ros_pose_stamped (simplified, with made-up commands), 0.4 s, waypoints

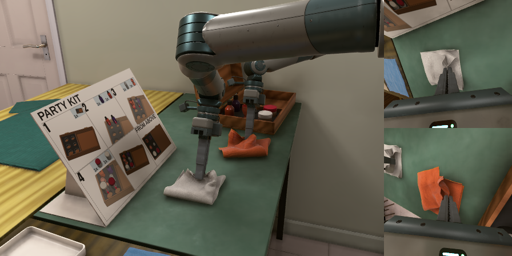R 508 -277 26, -4 42 -91, 8 -90 -42, 3. L 577 28 26, -1 42 -91, 2 -91 -42, 3. Base. Camera 240 854 558, 37 -84 -39, -92 -39 -3
right_pose: {position: {x: 0.5079, y: -0.2770, z: 0.0263}, orientation: {x: -0.975, y: -0.042, z: 0.009, w: 0.218}}
right_gripper: {position: 0.0025}
left_pose: {position: {x: 0.5765, y: 0.0283, z: 0.0264}, orientation: {x: -0.976, y: -0.012, z: 0.001, w: 0.216}}
left_gripper: {position: 0.0028}
base: {forward: 0.0000, left: 0.0000, turn_left: 0.000}

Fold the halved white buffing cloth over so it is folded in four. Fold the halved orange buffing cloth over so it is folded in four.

right_pose: {position: {x: 0.5080, y: -0.2768, z: 0.0270}, orientation: {x: -0.975, y: -0.043, z: 0.009, w: 0.218}}
right_gripper: {position: 0.0195}
left_pose: {position: {x: 0.5767, y: 0.0295, z: 0.0264}, orientation: {x: -0.976, y: -0.012, z: 0.001, w: 0.217}}
left_gripper: {position: 0.0198}
base: {forward: 0.0002, left: -0.0001, turn_left: 0.000}
